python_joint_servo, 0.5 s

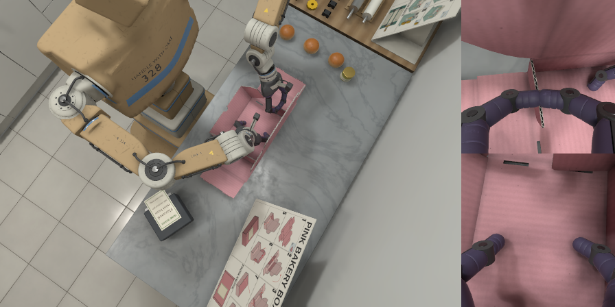R joints 90 9 -93 71 -59 16 151, 446 14 18, -4 53 -85, 100 8 0, 71, tips 0 -43 145, 0 45 145. L joints 112 19 -114 111 -57 -23 -94, 488 113 65, 56 -18 -81, -9 -98 15, 0, tips 0 7 128, 0 -3 129. Torso joints 454. Base. Camera 533 -279 1068, -10 16 -98, 84 55 0
right.servo_j([1.563, 0.166, -1.618, 1.236, -1.023, 0.274, 2.628])
right.gripper.move(0.071)
right.move_thumb(0.000, -0.043, 0.145)
right.move_index(0.000, 0.045, 0.145)
left.servo_j([1.953, 0.333, -1.987, 1.936, -0.990, -0.397, -1.633])
left.gripper.move(0.000)
left.move_thumb(0.000, 0.007, 0.128)
left.move_index(0.000, -0.003, 0.129)
torso.move(0.454)
base.move(0.000, 0.000, 0.000)

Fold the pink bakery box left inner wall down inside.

right.servo_j([1.646, 0.441, -1.496, 1.483, -1.047, 0.391, 2.677])
right.move_thumb(0.000, -0.045, 0.145)
right.move_index(0.000, 0.043, 0.146)
left.servo_j([1.945, 0.327, -1.992, 1.937, -0.992, -0.399, -1.630])
left.move_thumb(0.000, -0.010, 0.117)
left.move_index(0.000, 0.021, 0.109)
torso.move(0.452)
